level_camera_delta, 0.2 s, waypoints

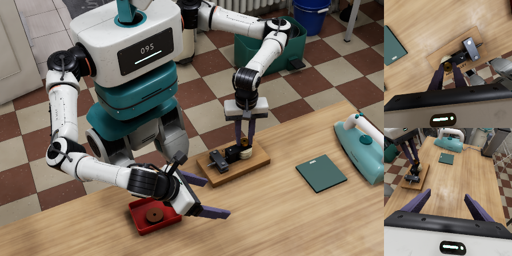R 12 1018 745, 62 71 33, 47 0 -88, 110. L 122 1122 1046, 0 100 0, -100 0 -8, 27. Base. Camera 2078, -3 71 70, 100 4 0

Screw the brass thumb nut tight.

R500500499500500500500 L500501499500555500474 B500500500
